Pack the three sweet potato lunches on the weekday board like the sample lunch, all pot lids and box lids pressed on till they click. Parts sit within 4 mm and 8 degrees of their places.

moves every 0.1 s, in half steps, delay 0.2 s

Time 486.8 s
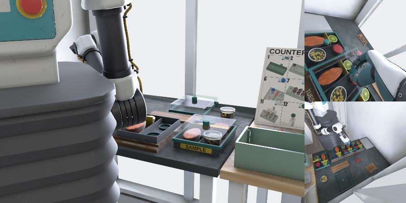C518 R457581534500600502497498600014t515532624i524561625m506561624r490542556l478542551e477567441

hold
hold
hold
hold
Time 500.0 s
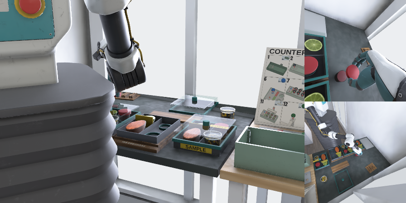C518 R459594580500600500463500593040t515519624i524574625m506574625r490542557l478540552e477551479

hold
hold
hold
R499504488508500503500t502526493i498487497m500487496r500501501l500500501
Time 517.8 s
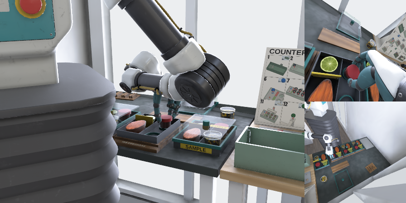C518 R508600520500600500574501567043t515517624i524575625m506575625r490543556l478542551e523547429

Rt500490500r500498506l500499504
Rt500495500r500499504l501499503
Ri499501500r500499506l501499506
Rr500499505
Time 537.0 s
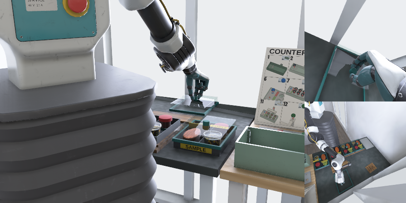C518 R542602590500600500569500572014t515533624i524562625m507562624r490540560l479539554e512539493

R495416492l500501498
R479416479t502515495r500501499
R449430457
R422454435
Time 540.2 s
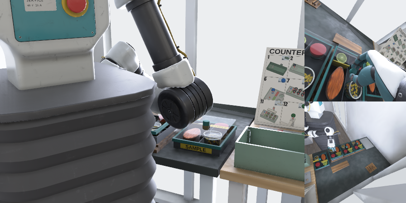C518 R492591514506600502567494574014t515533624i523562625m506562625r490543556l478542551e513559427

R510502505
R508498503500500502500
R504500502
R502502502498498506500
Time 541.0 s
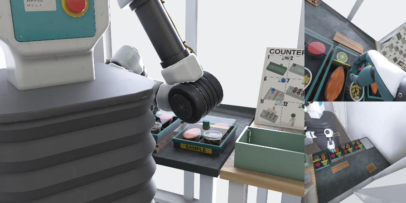C518 R494594514502600502567497575014t515533624i523562625m506561625r490543556l478542551e519556428

hold
hold
R496502500
R496508500
R496514498
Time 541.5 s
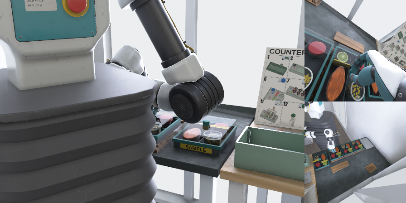C518 R494594514501600502567498575014t515533624i523562625m506562625r490543556l478542551e519556427

R498520498
R498526500
R498530500498500500500
R498530500
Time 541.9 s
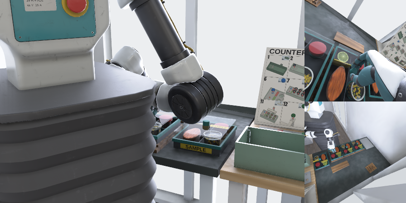C518 R493594514501600502567498575014t515534623i523562625m506562625r490543556l478542551e519556427

hold
R498520500
R498510500
R498502500
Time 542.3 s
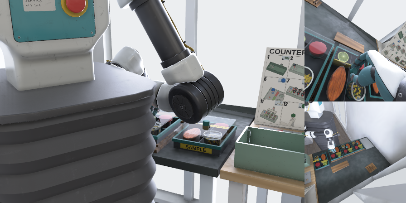C518 R493595514500600503566498575014t514534623i523563625m506563625r490543556l478542551e519556428

R498496498
R498492498t502515496i499492498
R496488498
R496488498
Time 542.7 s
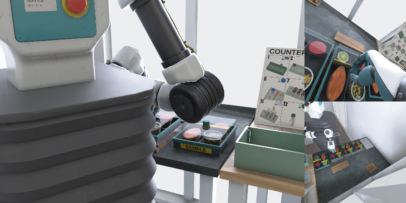C518 R493595514500600502567499575014t514533623i523562625m506562625r490543556l478542551e520556428

hold
hold
hold
R498500500
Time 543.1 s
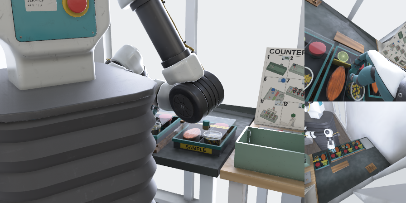C518 R493594514501600502567498575014t515533624i524562625m506562625r490543556l478542551e520556427

R498504500
R498504500
hold
hold
hold
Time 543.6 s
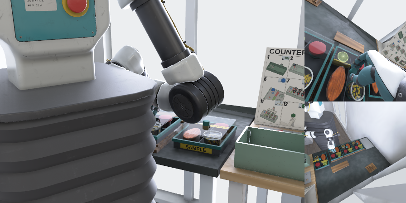C518 R493594514501600502567498575014t515534624i524562625m506562625r490543556l478542551e519556427

Rt501512496i499494498m500495498
Rt500504499i500498499m500498499
Rt500499500i500501500m500501500
Rt500497500i500503500m500503500
Rt500495500i500505500m500505500
Rt500481500i500517500m500517500r500499502l501498503
Rt500478500i500514500m500515500r500498506l500499503
Rt500479500m500509500r501498506l501498505
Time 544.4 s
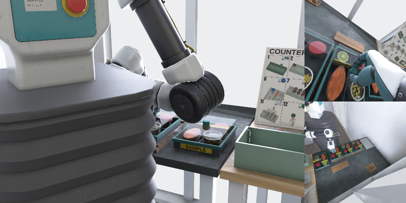C518 R493595514501600502567498575018t515532624i524565625m506565625r490543556l478542551e520556427

Rt500485499r500500502l500499503
Rr500500502
Rt500497500r500499503l500500502
R496494500t500510500i499495499m500496499r500500503l501500503
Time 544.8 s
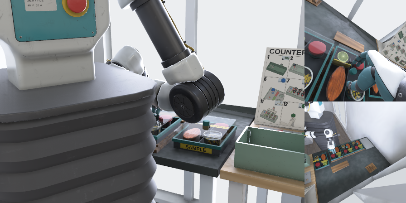C518 R493595514501600502567498575057t515508624i524580625m506580625r490541562l478540556e520556427

R496490500t501524499i499490499m500490498r500501500l501500500
R496480500t502533495i499486498m500486496r500500497l501501498
R498470500t499498501i500505501m500504501r500500502l500500501
R498454500t499487502r500500502l500500502
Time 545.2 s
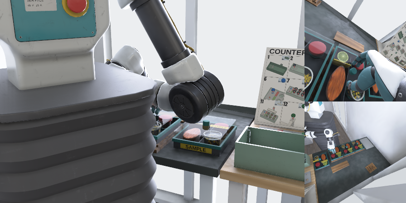C518 R493594514501600502567498575044t516516624i523575625m506575624r490541564l479540558e520556427

R498442500r500500502
R496440500r500500501l500499501
R496446502m500501500
R496466502
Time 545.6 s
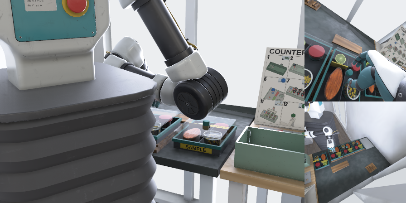C518 R494587514501600502567498575048t515516624i523579626m506578625r490541565l478540559e523554430

R496484500
hold
hold
hold
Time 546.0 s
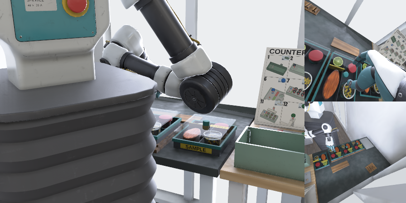C518 R494580514501600502567498575050t515514624i523579626m506579625r490540566l478539560e526553435

hold
R496498504
hold
hold
hold
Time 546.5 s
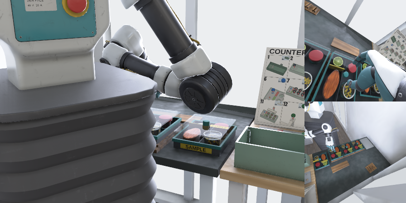C518 R493580514501600502567498575050t515514624i523579626m506579625r490540566l478539560e526553435

R484492505500494500500t500494500i500506500m500506500
R471482510498488500500t500485500i500515500m500515500
R457472517498482500500
R447466522498476500500
R445466524500474500500
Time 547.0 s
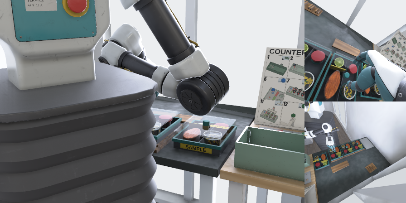C518 R491579515500600501564499577064t515508625i523587626m506586625r490540566l478539560e523555436

R447466524500476500500
R457472519500480500500
R465478514498484500500
R480486505
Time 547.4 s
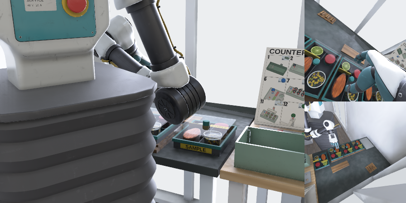C518 R482573520500600501551499586080t515499624i523594626m506594625r490540566l478539560e510562440

R490492503
hold
hold
hold
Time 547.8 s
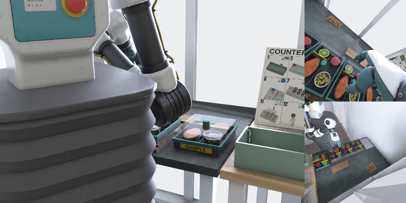C518 R478570521500600500545500589080t515499624i523594626m506594625r490540566l478539560e503564442

hold
hold
hold
hold
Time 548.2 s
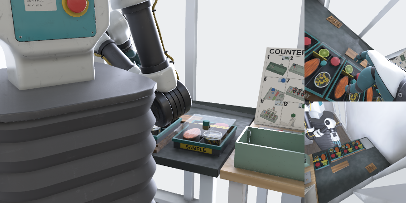C518 R478570522500600500545500589080t515499624i523594626m506594625r490540566l478539560e503564442

hold
hold
hold
hold
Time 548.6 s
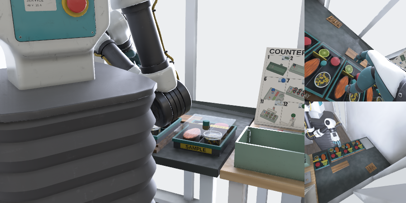C518 R478570522500600500545500589080t515499624i523594626m506594625r490540566l478539560e503564442

done
